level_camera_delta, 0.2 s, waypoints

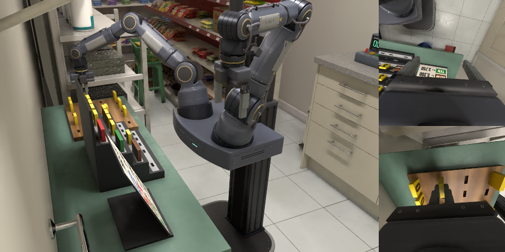R -529 653 1650, 0 100 0, 92 0 39, 11. L 116 393 912, 0 100 0, 49 0 -87, 110. Base. Camera 724, 0 45 89, 100 0 0

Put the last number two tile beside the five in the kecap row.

R502462497500500500489 L500500500 B500500500
